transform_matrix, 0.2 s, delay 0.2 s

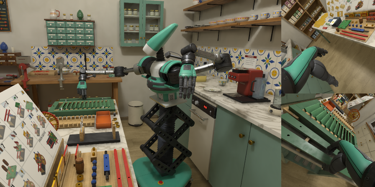R 575 -348 896, 0 0 -100, 21 98 0, 39, tips 15 20 124, 24 74 126, 6 74 125, -10 41 66, -21 39 60. L 235 567 1130, 1 0 -100, -57 -82 -1, 96, tips 15 12 123, 21 -106 124, 4 -106 125, -13 -107 122, -28 -104 102. Base. Camera 779 1340 1366, -38 -89 -25, -92 39 2
right matrix: -0.979 0.206 -0.004 0.575 0.206 0.979 0.005 -0.348 0.005 0.004 -1.000 0.896; gripper: 0.039; thumb: 0.015 0.020 0.124; index: 0.024 0.074 0.126; middle: 0.006 0.074 0.125; ring: -0.010 0.041 0.066; little: -0.021 0.039 0.060
left matrix: 0.823 -0.567 0.012 0.235 -0.567 -0.823 -0.002 0.567 0.011 -0.005 -1.000 1.130; gripper: 0.096; thumb: 0.015 0.012 0.123; index: 0.021 -0.106 0.124; middle: 0.004 -0.106 0.125; ring: -0.013 -0.107 0.122; little: -0.028 -0.104 0.102
base: 0.000 0.000 0.000

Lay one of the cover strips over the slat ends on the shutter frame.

right matrix: -0.979 0.205 -0.002 0.575 0.205 0.979 0.005 -0.347 0.003 0.004 -1.000 0.890; gripper: 0.016; thumb: 0.015 0.029 0.123; index: 0.024 0.065 0.125; middle: 0.006 0.067 0.125
left matrix: 0.823 -0.567 0.012 0.235 -0.567 -0.824 -0.002 0.567 0.011 -0.005 -1.000 1.130
